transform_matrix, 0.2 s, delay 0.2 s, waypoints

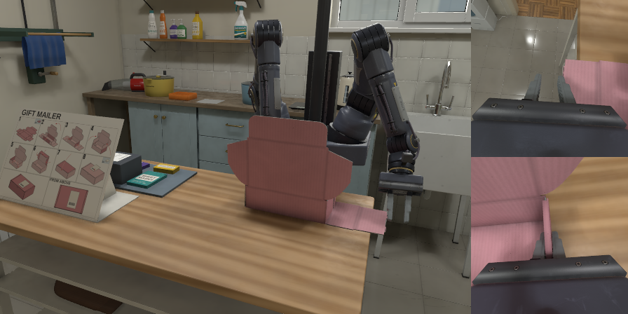R 520 -78 35, 66 -3 -75, -4 -100 0, 9. L 520 345 32, 64 5 -76, 2 -100 -5, 30. Base. Camera 1515 272 498, -88 -36 -32, -39 92 1
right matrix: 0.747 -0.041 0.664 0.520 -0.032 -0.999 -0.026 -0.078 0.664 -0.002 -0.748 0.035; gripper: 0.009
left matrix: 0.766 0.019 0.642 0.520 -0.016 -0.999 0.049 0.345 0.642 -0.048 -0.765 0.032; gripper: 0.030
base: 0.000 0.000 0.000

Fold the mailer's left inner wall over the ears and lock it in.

right matrix: 0.731 -0.036 0.681 0.519 -0.029 -0.999 -0.022 -0.079 0.682 -0.004 -0.732 0.020; gripper: 0.034
left matrix: 0.767 0.019 0.642 0.521 -0.016 -0.999 0.049 0.345 0.642 -0.048 -0.765 0.031
base: 0.000 0.000 -0.001
